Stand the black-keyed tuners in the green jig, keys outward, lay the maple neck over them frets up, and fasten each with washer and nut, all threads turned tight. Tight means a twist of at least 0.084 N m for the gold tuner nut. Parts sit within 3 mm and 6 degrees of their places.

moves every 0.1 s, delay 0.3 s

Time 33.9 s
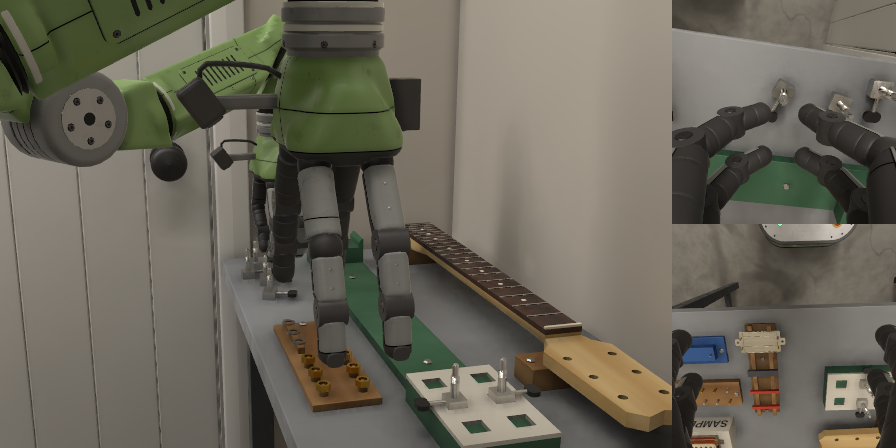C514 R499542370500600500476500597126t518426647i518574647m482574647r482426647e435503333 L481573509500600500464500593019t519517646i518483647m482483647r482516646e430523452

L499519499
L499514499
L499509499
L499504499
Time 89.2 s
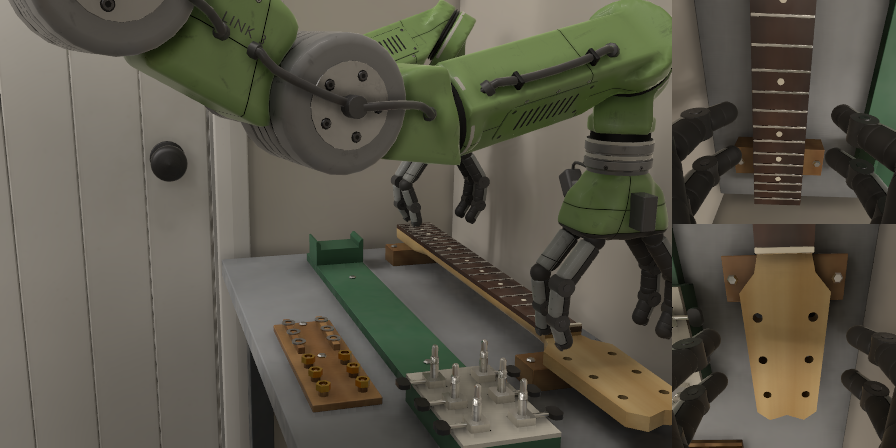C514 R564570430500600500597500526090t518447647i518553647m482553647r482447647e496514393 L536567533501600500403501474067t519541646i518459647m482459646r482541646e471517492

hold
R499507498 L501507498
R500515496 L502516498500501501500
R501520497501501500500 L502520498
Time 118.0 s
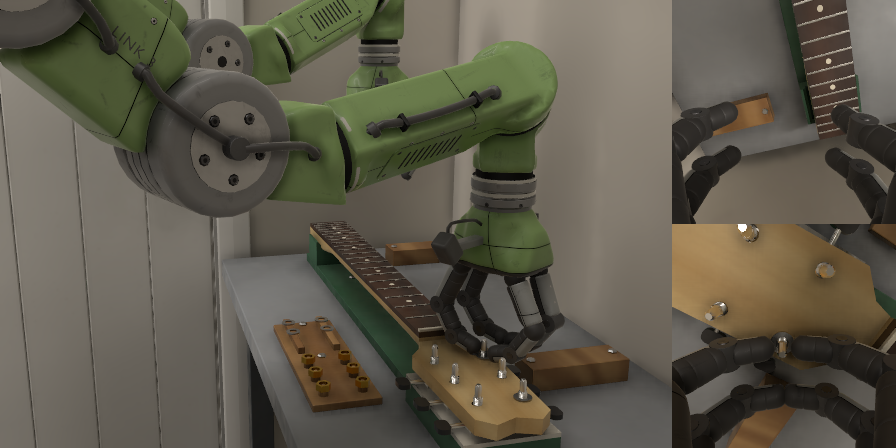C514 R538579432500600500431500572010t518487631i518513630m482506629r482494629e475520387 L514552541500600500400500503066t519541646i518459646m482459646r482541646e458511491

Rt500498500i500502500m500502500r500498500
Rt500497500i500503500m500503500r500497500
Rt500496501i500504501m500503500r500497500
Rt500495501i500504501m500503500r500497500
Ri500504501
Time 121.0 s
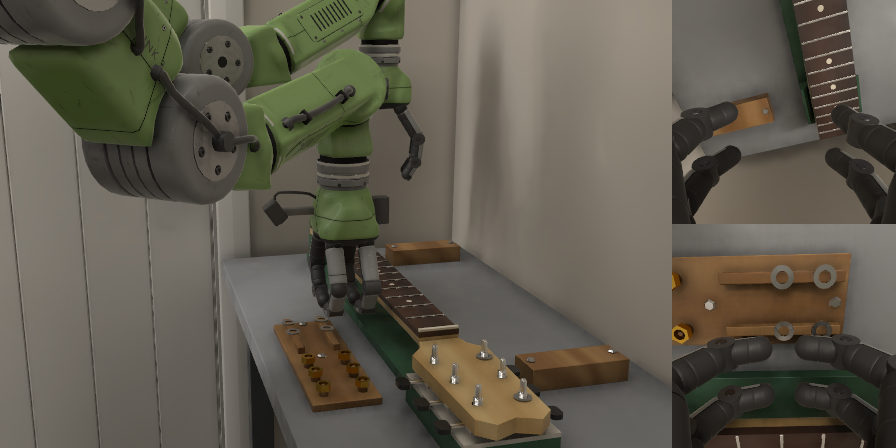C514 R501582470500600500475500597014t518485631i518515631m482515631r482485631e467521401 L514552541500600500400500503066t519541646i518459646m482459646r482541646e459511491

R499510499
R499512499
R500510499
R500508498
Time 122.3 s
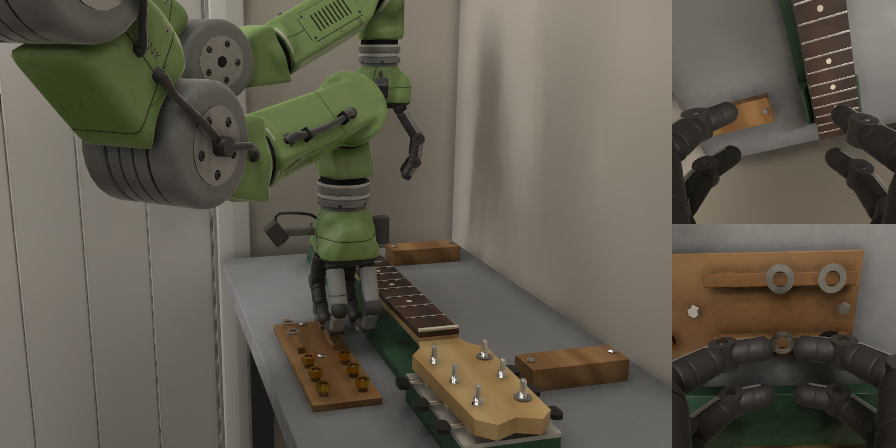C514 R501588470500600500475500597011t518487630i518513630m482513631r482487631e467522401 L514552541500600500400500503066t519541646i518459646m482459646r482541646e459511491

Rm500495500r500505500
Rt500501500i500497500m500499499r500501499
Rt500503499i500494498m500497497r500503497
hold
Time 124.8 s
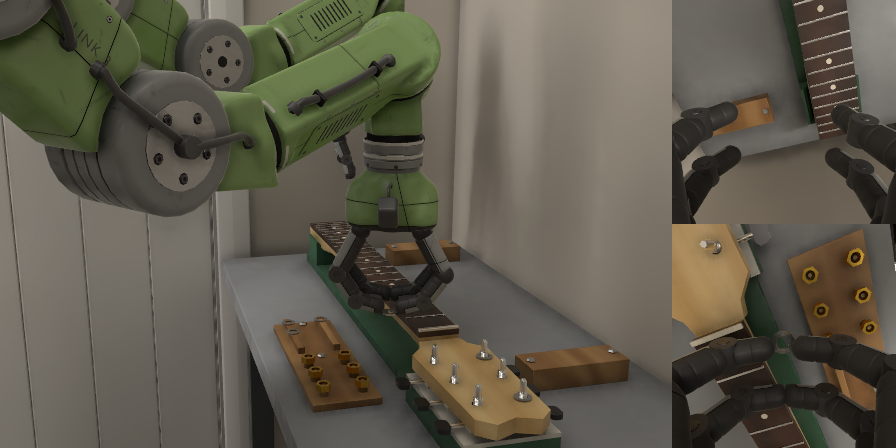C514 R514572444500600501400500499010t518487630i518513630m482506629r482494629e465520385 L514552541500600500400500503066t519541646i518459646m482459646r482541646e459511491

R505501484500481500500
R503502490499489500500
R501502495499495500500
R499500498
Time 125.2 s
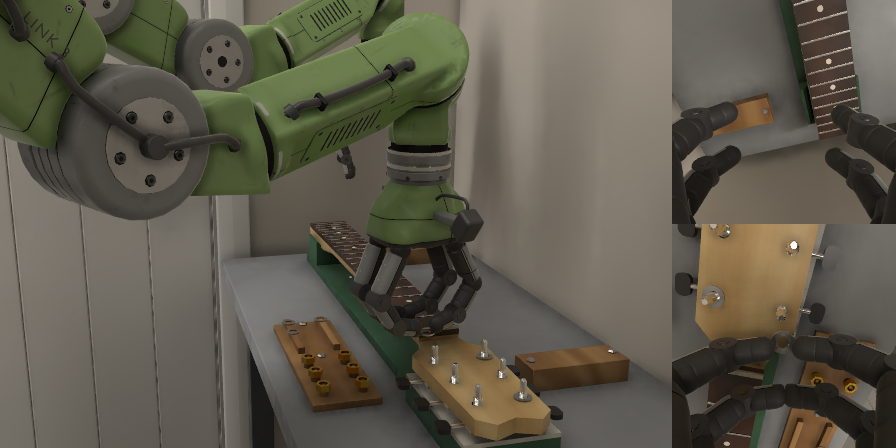C514 R519573432500600501415500448010t518487630i518513630m482506629r482494629e462519379 L514552541500600500400500503066t519541646i518459646m482459646r482541646e459511491

R499499499
hold
R499500499
R499504499
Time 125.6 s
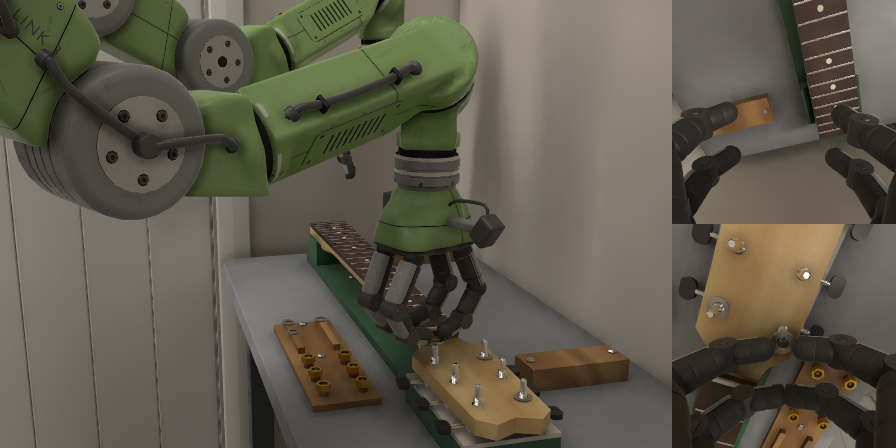C514 R520573429499600500420499439010t518487630i518513630m482506629r482494629e462518379 L514552541500600500400500503066t519541646i518459646m482459646r482541646e459511491

R499508499
R499510499
R499510499
R500507499501500499500
R499504499
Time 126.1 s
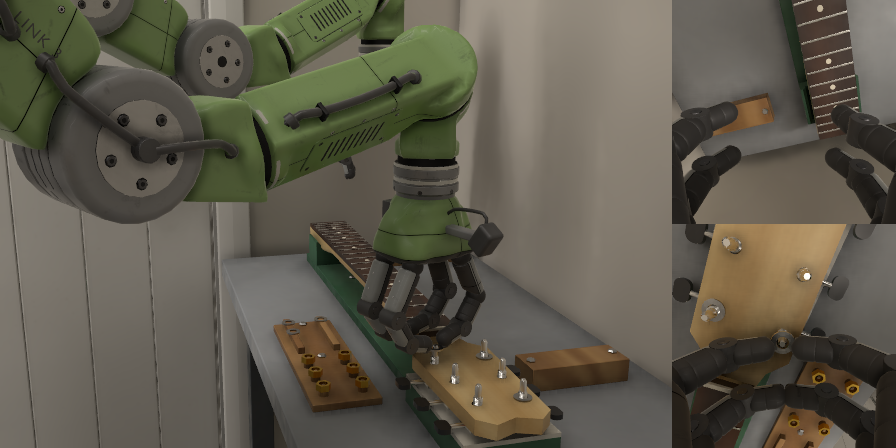C514 R519576429499600499420499440010t518487630i518513630m482506629r482494629e462519379 L514552541500600500400500503066t519541646i518459646m482459646r482541646e459511491

R499503499
hold
hold
Rt500503499i500495499m500497499r500502500
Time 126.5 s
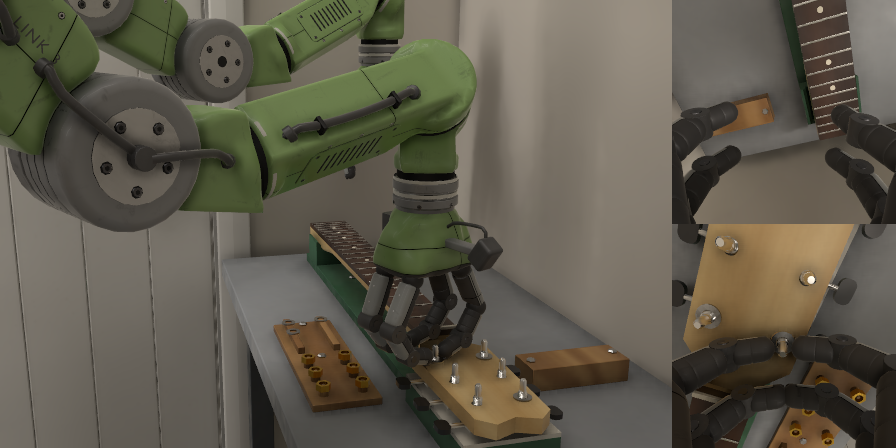C514 R520578429500600501420501440010t518487630i518513630m482506629r482494629e462520378 L514552540500600500400500503066t519541646i518459646m482459646r482541646e459511491

Rt500501500i500498500m500499500r500501500
Rt500499500i500501500m500501500r500499500
Rt500498500r500498500
Ri500503499m500502499r500497499
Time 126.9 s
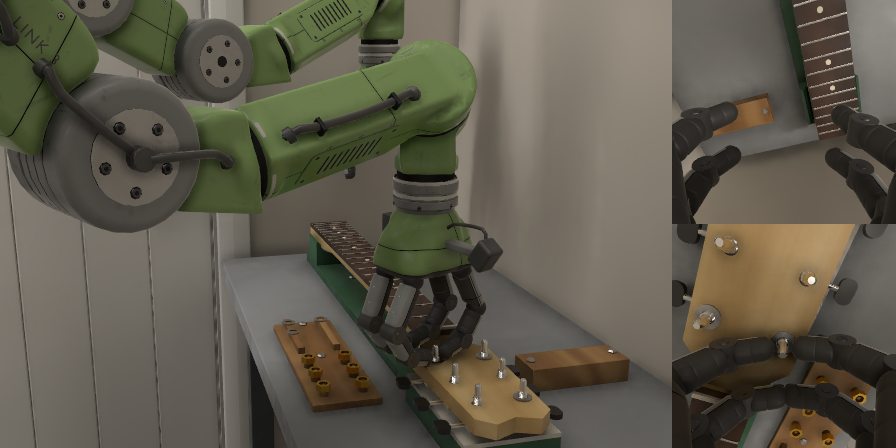C514 R520579429500600501420501440010t518487631i518513631m482506629r482494629e461520378 L514552541500600500400500503066t519541646i518459646m482459646r482541646e459511491

Rt500497500i500504500m500502500r500497500
Ri500503500m500503500r500496501
Ri500501500m500502500r500495501
Ri500499500r500495501
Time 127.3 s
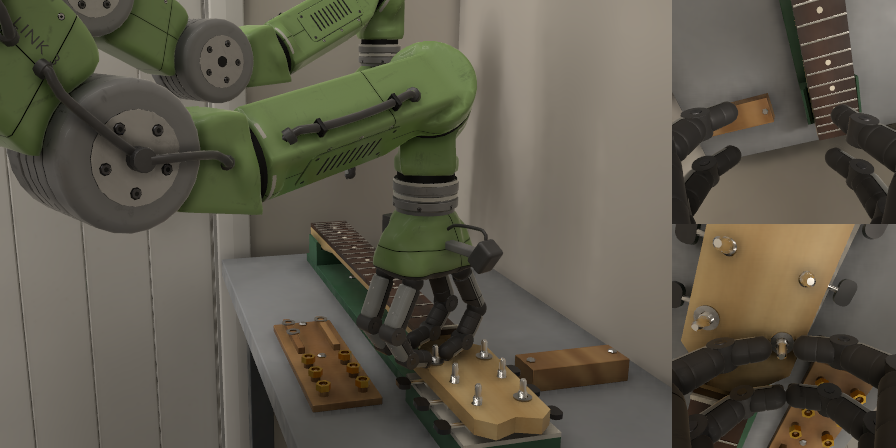C514 R520579429500600501420501440013t518485631i518514630m482508629r482493628e461520378 L514552540500600500400500503066t519541646i518459646m482459646r482541646e459511491

Rr500494502
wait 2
R499497500t500501500i500499500m500499500
R499493501
R498485504500503500500r500497502
R496479510500510500500
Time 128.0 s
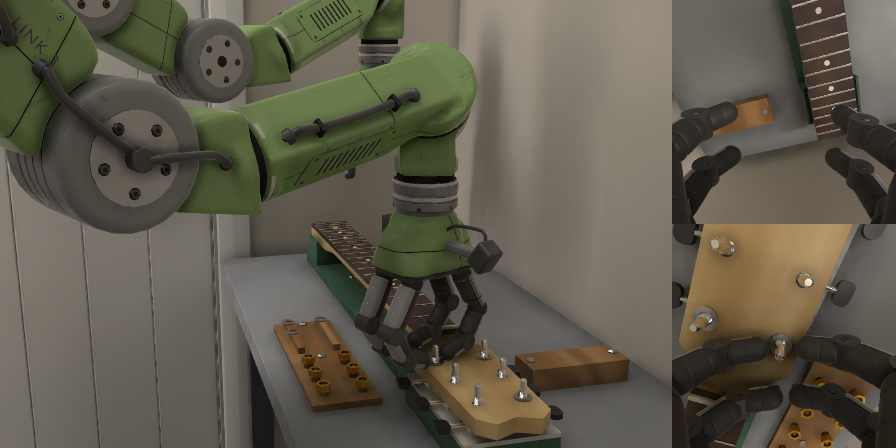C514 R520579429500600501420501440016t518483630i518515630m482511629r482491628e461520378 L514552540500600500400500503066t519541646i518459646m482459646r482541646e459511491

R490480526499527500500t500501500m500504500r500498500
R485484541500544500500m500504501
R482491547500552500500m500504501r500499500
R481497548500555501500
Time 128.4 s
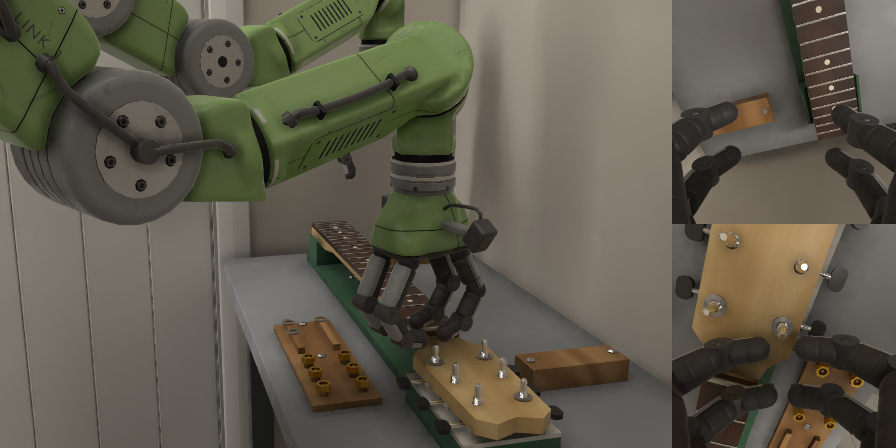C514 R519573431500600501416501445015t518484630i518515630m482510629r482487630e462519379 L514552541500600500400500503066t519541646i518459646m482459646r482541646e459511491

R481499547501556501500
R481500544501556500500
R480501542501556500500
R480504539501554500500
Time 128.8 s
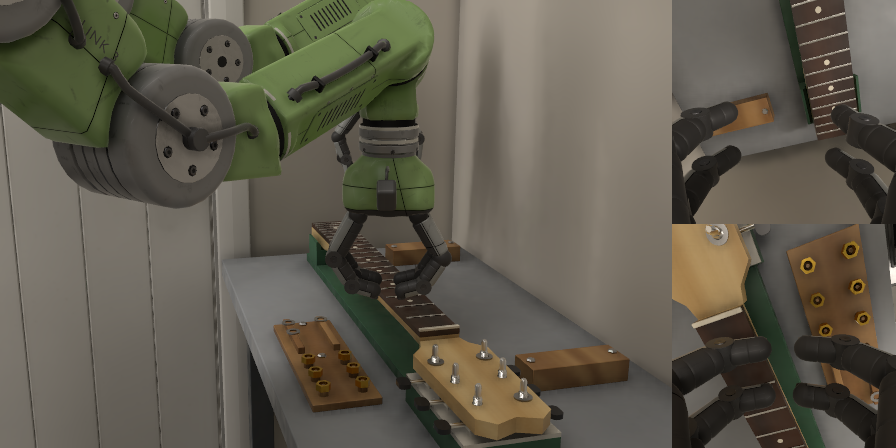C514 R512569451500600499401500516014t518485630i518515630m482514630r482486630e466519390 L514552541500600500400500503066t519541646i518459646m482459646r482541646e459511491

R482516532501545500500
R486527522501533500500
R492526511501518500500
R498520502
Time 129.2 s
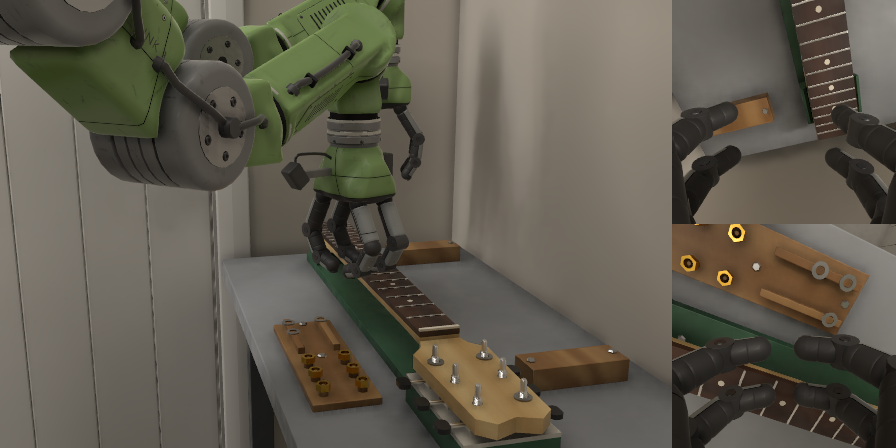C514 R503570471500600499446501584014t518485630i518515630m482514630r482486630e468519403 L514552541500600500400500503066t519541646i518459646m482459646r482541646e458511491

R500511498
R500503497
hold
hold
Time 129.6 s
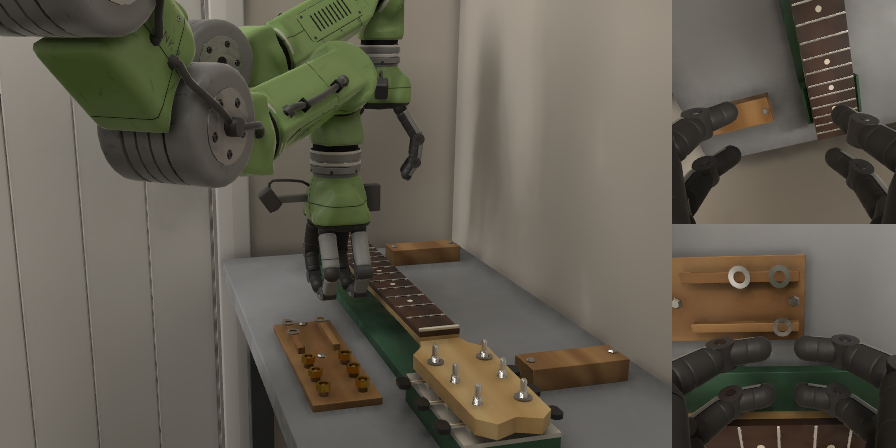C514 R499581477500600499475501597014t518485630i518515630m482514630r482486630e468520407 L514552541500600500400500503066t519541646i518459646m482459646r482541646e458511491

R499505499
R499510500
R499511499
R499510499
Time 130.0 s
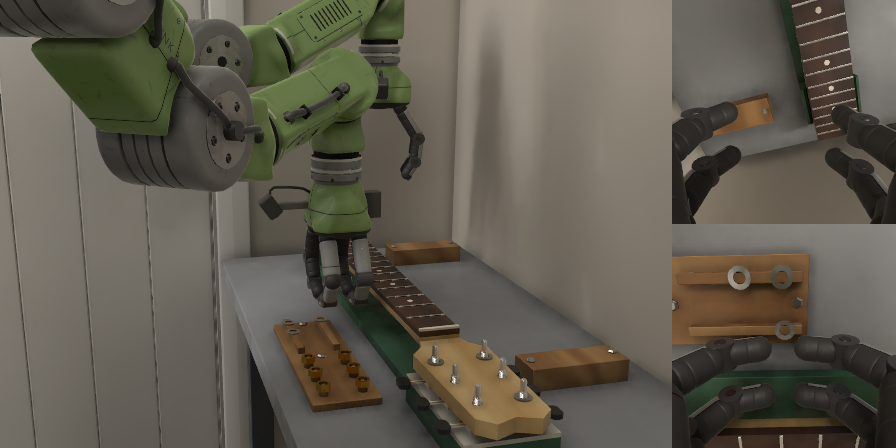C514 R499582477500600500475500597014t518485630i518515630m482514630r482486630e468520406 L514552541500600500400500503066t519541646i518459646m482459646r482541646e458511491

R499508499
R499504499
hold
R499501498
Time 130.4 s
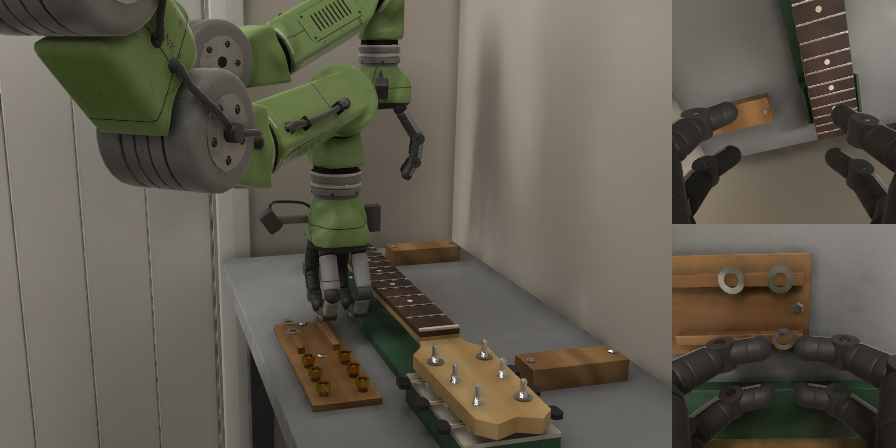C514 R499587477500600499474501597014t518485630i518515630m482514630r482486630e468521407 L514552541500600500400500503066t519541646i518459646m482459646r482541646e459511491

hold
Ri500500501
Rt500503501i500498501m500498501r500502501
Rt500505500i500496500m500495500r500505500
Ri500495500
Rt500499500i500500501m500495500r500505500
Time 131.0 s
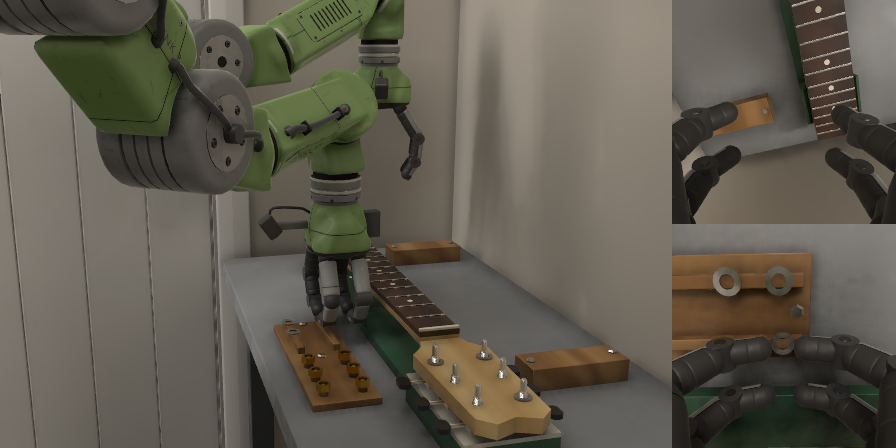C514 R499588477500600500474500597013t518485630i518514630m482514630r482486630e468521407 L514552541500600500400500503066t519541646i518459646m482459646r482541646e459511491

Rm500495500r500505500
Rm500495500r500505500
Rt500501500i500498499m500499499r500501499
Rt500504499i500494498m500496497r500504497
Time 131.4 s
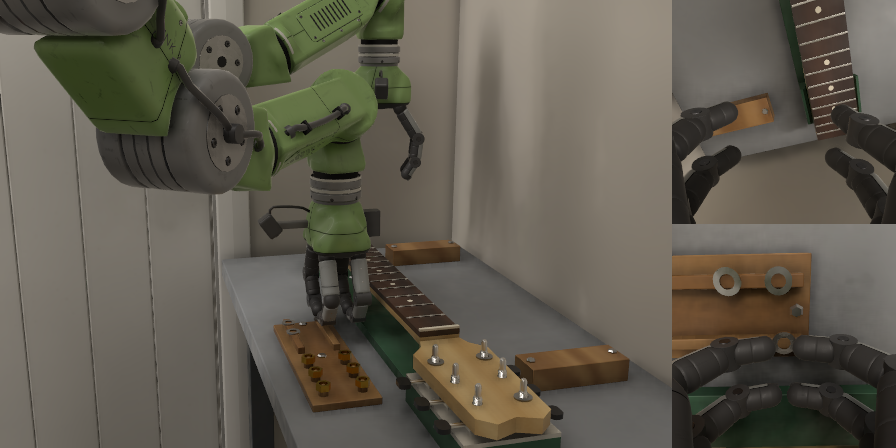C514 R499587477500600500474500597011t518487631i518514631m482509631r482491631e468521407 L514552541500600500400500503066t519541646i518459646m482459646r482541646e459511491

hold
Rt500504498r500504497
Ri500493497r500504498
hold
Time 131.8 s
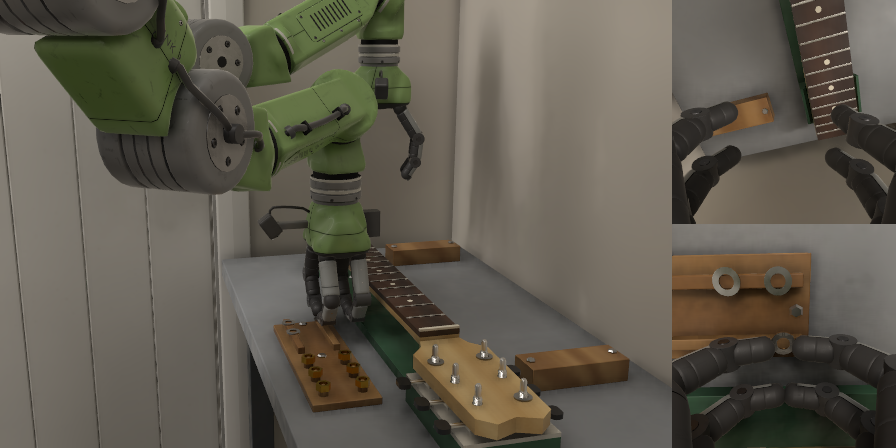C514 R499587477500600500475500597010t518487630i518513630m482506630r482493630e468521407 L514552541500600500400500503066t519541646i518459646m482459646r482541646e459511491

hold
R499499498
R499497498
R500494499
R500490500
R499484499
R500478498
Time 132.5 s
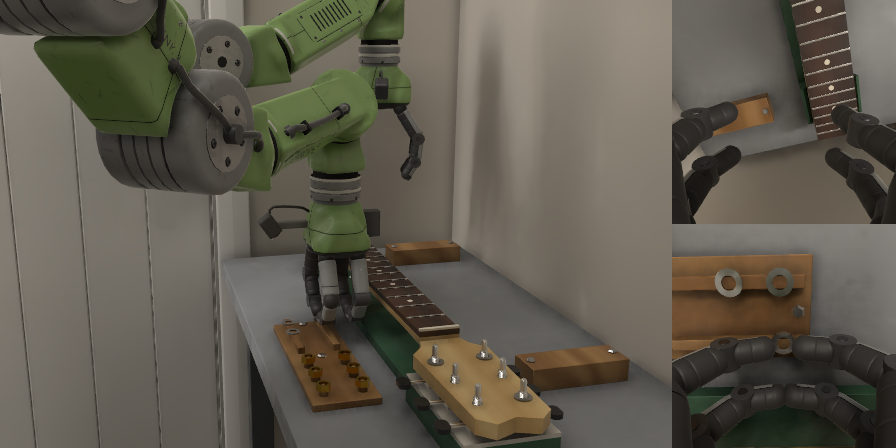C514 R499587477500600500475500597010t518487631i518513631m482506630r482494630e468521406 L514552541500600500400500503066t519541646i518459646m482459646r482541646e459511491

R504469492500499500500
R510462485500497500500
R519471472500495500500
R527486460500492500500
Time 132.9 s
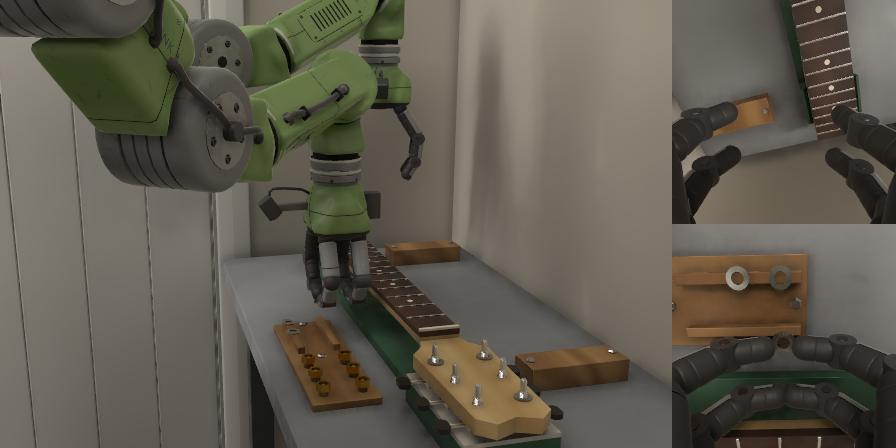C514 R499581477500600500474500597010t518487631i518513631m482506630r482494630e468520406 L514552541500600500400500503066t519541646i518459646m482459646r482541646e458511491

R532495454499491500500
R533499453499491500500
R533500453499491500500
R532500453499491500500
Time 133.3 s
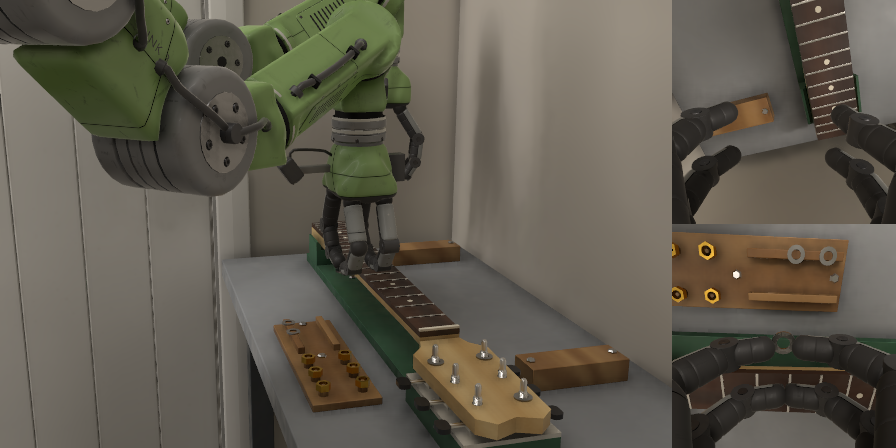C514 R507569466500600501467499594010t518487631i518513631m482506630r482494630e469520399 L514552541500600500400500503066t519541646i518459646m482459646r482541646e459511491

R532500454499491500500
R532500454499491499500
R529501457500491499500
R526502461500492500500
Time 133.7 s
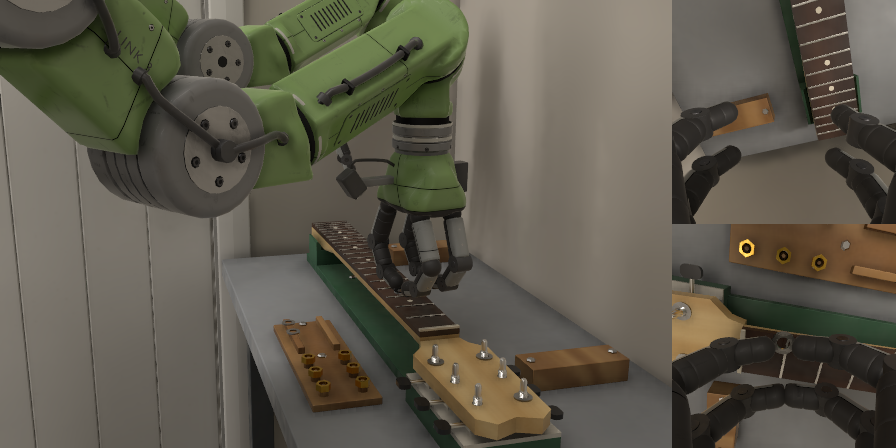C514 R522569446500600501454499589010t518487631i518513631m482506630r482494630e471521390 L514552541500600500400500503066t519541646i518459646m482459646r482541646e459511491

R522505467499494500500
R517507475499496499500
R509509486499497499500
R503509494
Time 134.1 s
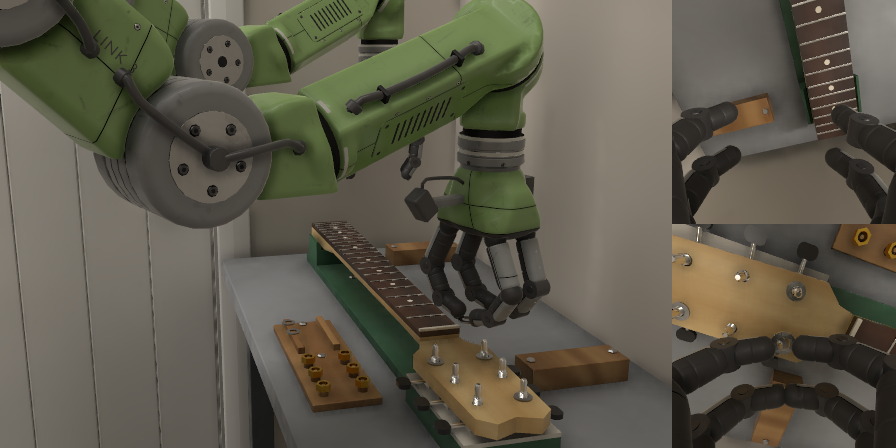C514 R535569428499600501443499582010t518487631i518513631m482506630r482494630e473521384 L514552541500600500400500503066t519541646i518459646m482459646r482541646e458511491

R500506497
hold
hold
R500503500
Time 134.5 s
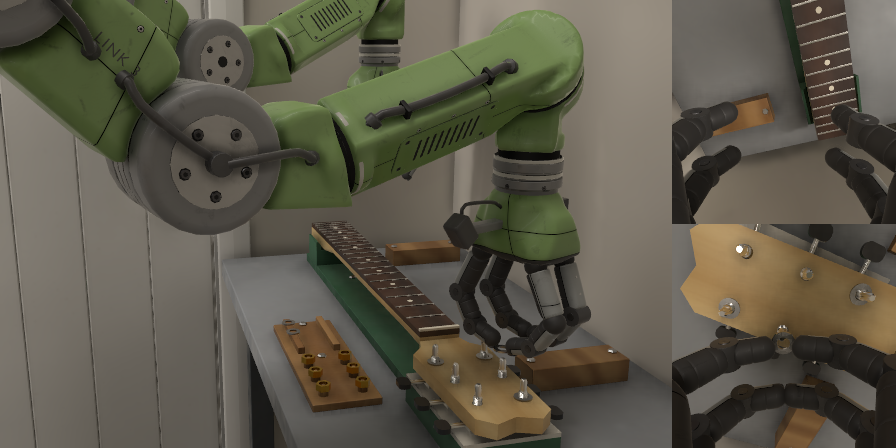C514 R541573421500600500439500579010t518487631i518513631m482506630r482494630e474522382 L514552541500600500400500503066t519541646i518459646m482459646r482541646e458511491

R500508500
R500510500
R500510500
R499508499
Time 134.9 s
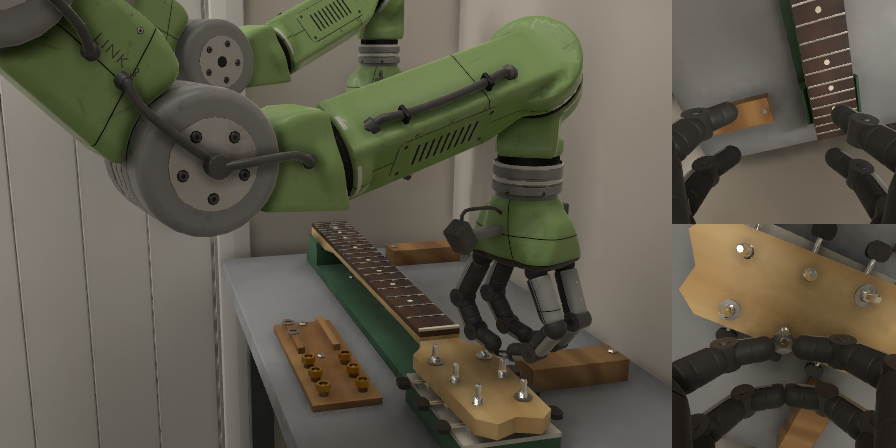C514 R541574421500600500439500579010t518487631i518513631m482506630r482494630e474522382 L514552541500600500400500503066t519541646i518459646m482459646r482541646e458511491

R499504499
R499501498
hold
hold
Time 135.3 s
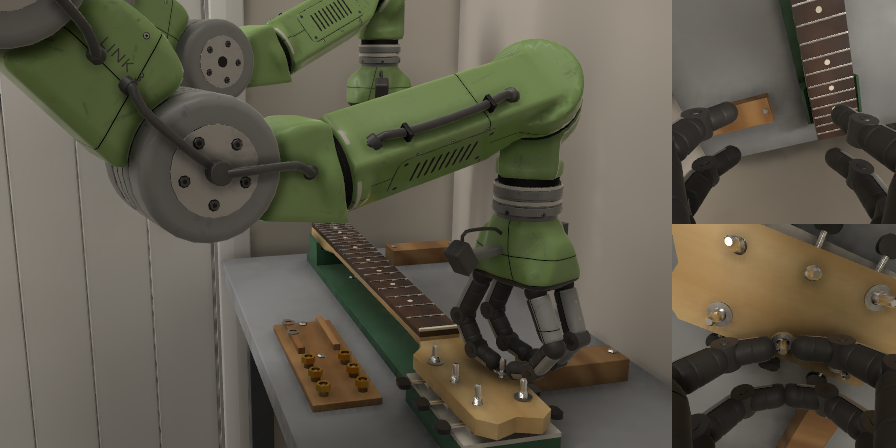C514 R541579421500600500439500579009t518487630i518513631m482506630r482494630e474523382 L514552541500600500400500503066t519541646i518459646m482459646r482541646e458511491

R499500499
Rt500503499i500496498r500503499
Rt500501500i500498500m500499500r500501500
R499500499t500499500i500501500m500501500r500499500
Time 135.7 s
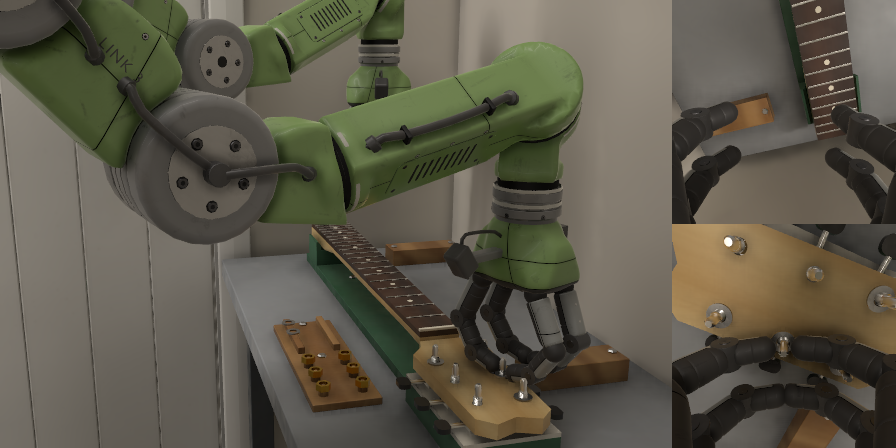C514 R541579421500600500439500579009t518487630i518513631m482506630r482494630e474523382 L514552541500600500400500503066t519541646i518459646m482459646r482541646e458511491

Rt500498500i500502500
Rt500497500i500503500m500502500r500498500
Rt500497500i500504500m500503500r500497500
Rt500496500i500504500m500504500r500497500
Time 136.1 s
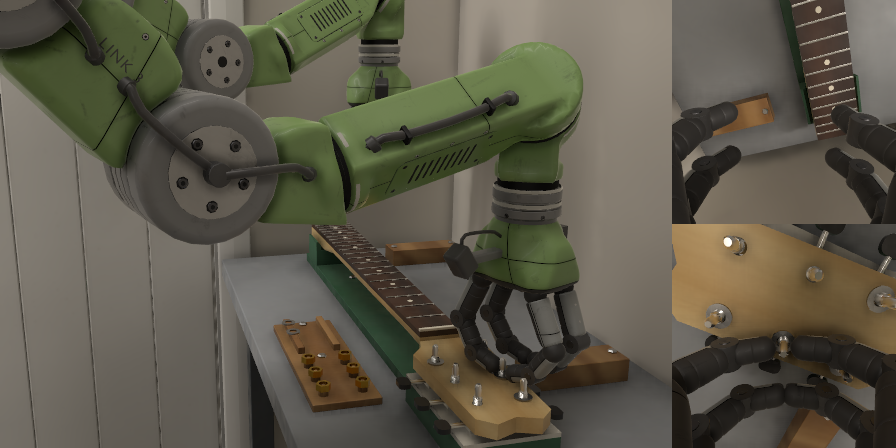C514 R541579421500600500439500579009t518487631i518513631m482507630r482493630e474523382 L514552541500600500400500503066t519541646i518459646m482459646r482541646e458511491

Rt500496500i500504500
hold
Rt500498500i500501501
Rt500499500
